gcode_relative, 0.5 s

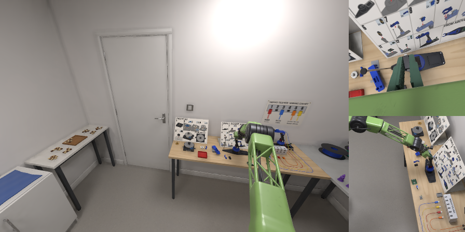R 1265 -246 179, 61 0 -79, 1 -100 0, 13. Base. Camera 31 211 970, 89 16 -42, 18 -98 0

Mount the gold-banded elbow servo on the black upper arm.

G91 G1 X-0.3 Y0.4 Z-10.8 A0.0 B0.0 C0.0 S0.0
